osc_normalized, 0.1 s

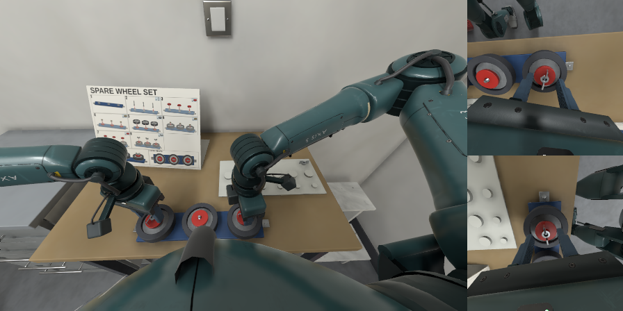R 292 -76 85, -1 0 -100, -100 -4 1, 46. L 326 172 84, 0 0 -100, 42 91 0, 46. Base. Head -10 45. Camera 110 -14 484, 70 -12 -70, -17 -99 0

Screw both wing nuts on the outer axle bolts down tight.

[0.000, -0.001, 0.000, 0.012, -0.003, 0.008, 0.89, -0.001, -0.005, -0.001, -0.001, 0.001, 0.009, 0.89, 0.000, 0.000, 0.000, 0.000, 0.000]
